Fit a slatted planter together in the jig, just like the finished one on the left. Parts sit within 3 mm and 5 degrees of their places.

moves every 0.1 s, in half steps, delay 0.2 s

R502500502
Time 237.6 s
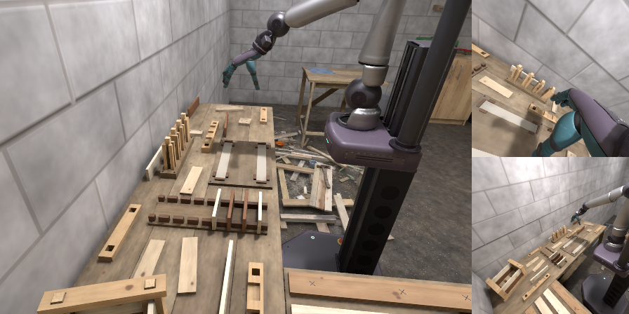C531 R507577507500600500402500518096t515488623i521606624m504606625r487607622l472604602e611488483

hold
Ri501500500r500489501l500498501
Ri502500500m501500500r500458494l502476507
Ri502500500m502500500r502437467l506446496
R502498500m502500500r503449447l507439468
Rr502477457l505462455
Rl501489465
Rl500500486
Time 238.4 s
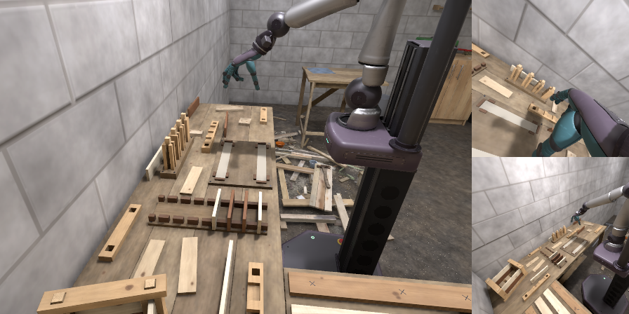C531 R507577507500600500402500518096t515488623i523605624m506606625r489543590l477550597e611488483

Rt500501500i501499500m500499500r500501495l500501493
R500500512t500512501i500485501m500488500
R496500531i500485501
R492514560t500514501i500487500m500488500
R488534588t500512500i500489500m500488500
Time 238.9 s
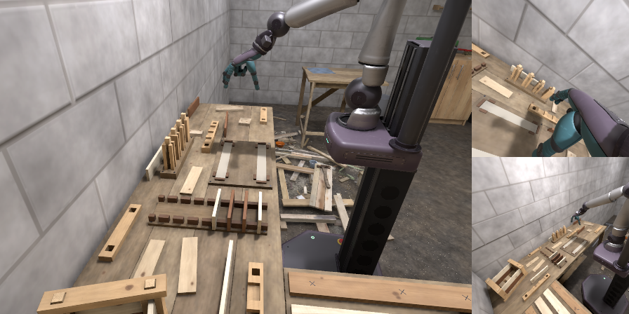C531 R507577507500600500402500518096t515489623i524604625m506605625r490540568l478539561e611488483

R485556613t500513500i500488500m500488500
R483570627t500512500i500494500m500488500
R482578634t500505500i500495500m500495500
R482580636t500503500m500495500
R482582636t500499500i500499500m500499500
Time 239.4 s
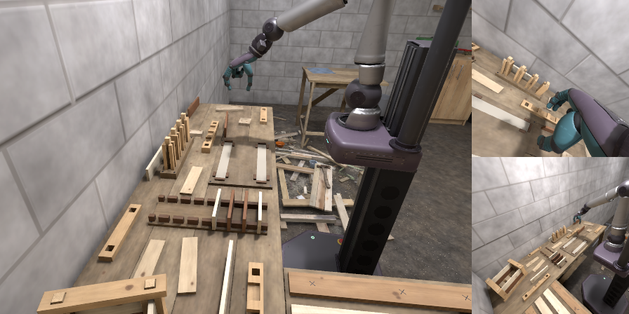C531 R504584523500600500402500518054t515512624i523580625m506583625r490540566l478539559e602488491

R484580635t500509499i500495500m500494499r500500498l501500499
R482580636t500500499i500499500m500499500r501500500l501500500
R482580636t500510499i500494499m500495499r500500499l500500499
R482580636t500498500i500501500m500501500r500500501l500500501
R482580634t500498501
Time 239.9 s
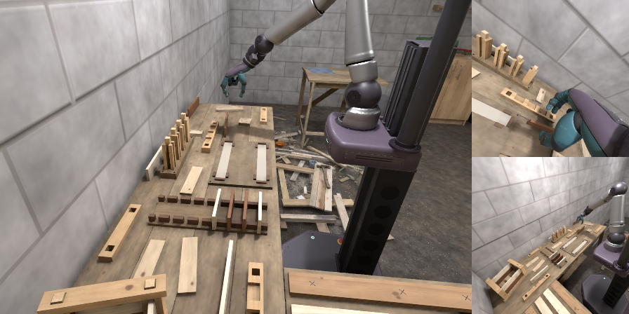C531 R500598547501600500402501518043t515518624i523576625m506577625r490540565l479539559e588495511

R483580631
R485578627
R485572615i500501500
R487564599
R490554574
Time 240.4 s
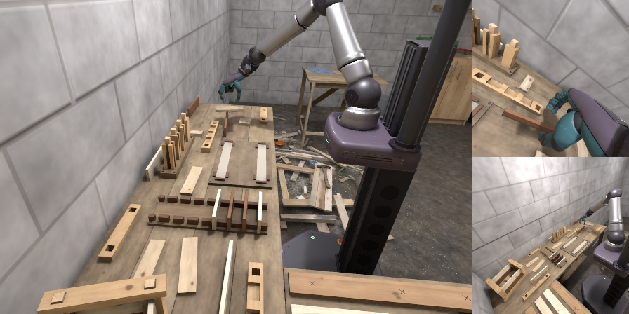C531 R496614573500600500402500518045t515517625i523577625m506577625r490540566l479539560e580509534

R495546551
R498532531
hold
hold
hold
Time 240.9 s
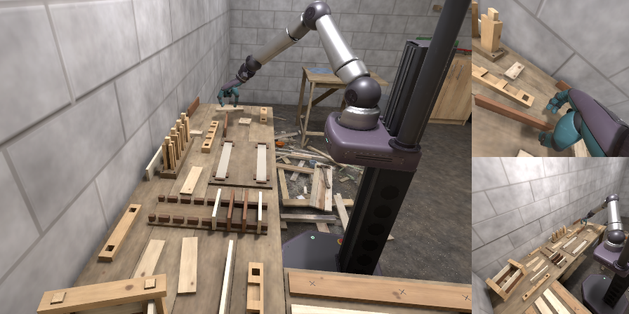C531 R494627591500600500402500518046t515516625i523577625m506577625r490540566l479539560e576522545

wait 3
R501498496
R503496495
hold
hold
R502498498
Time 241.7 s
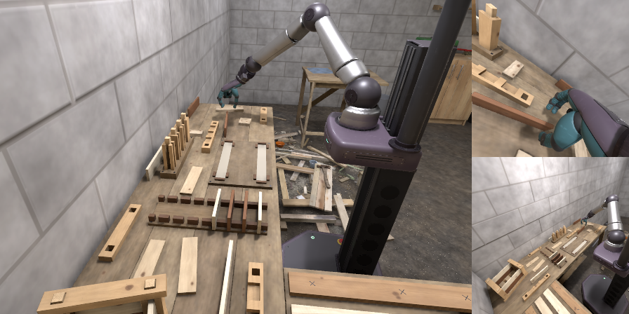C531 R494628591500600500402500518046t515516625i523577625m506577625r490540566l479539560e576522545

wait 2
B500501501
B501510504
B503525511
B505542517
B506553523
B506557524
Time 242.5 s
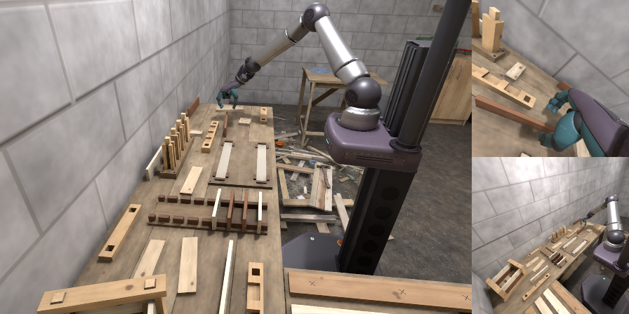C531 R493628589500600500402500518046t515516625i523577625m506577625r490540566l479539560e574522541

B505554523
B504544519
B503530513
B502513506
hold
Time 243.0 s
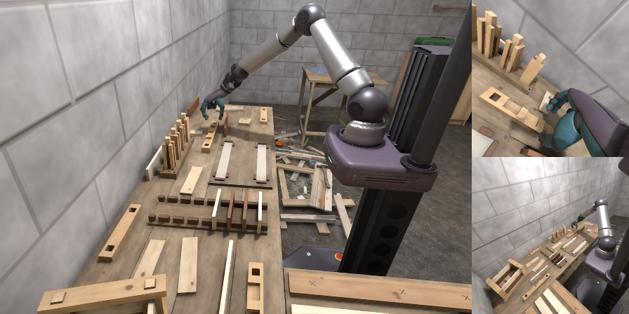C531 R476627549500600500400500509046t515516625i523577625m506577625r490540566l479539560e563522511

hold
hold
hold
hold
hold
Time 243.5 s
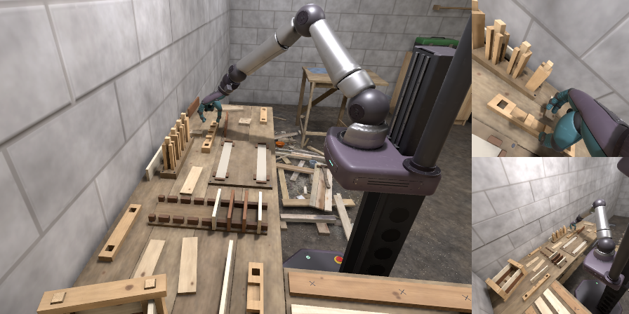C531 R475628545500600500400500509046t515516625i523577625m506577625r490540566l479539560e561522508

hold
hold
R500512498
R500526498
R500540498
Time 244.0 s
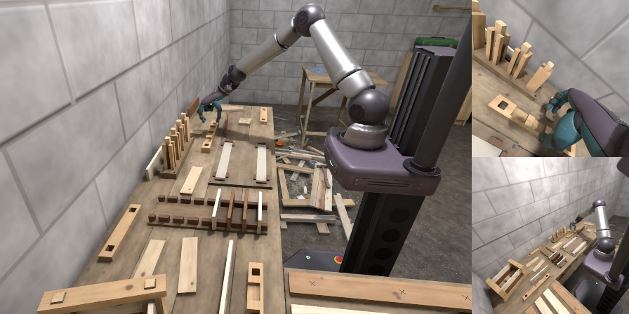C531 R475628545500600500400500508046t515516625i523577625m506577625r490540566l479539560e561522507

R500546500
R500542500
R502534498
R502522498
hold
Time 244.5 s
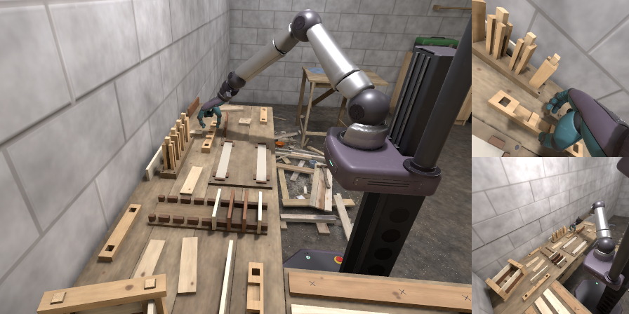C531 R474635545500600500400500508046t515516625i523577625m506577625r490540566l479539560e560526510

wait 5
R502496500
hold
hold
R502498500
hold
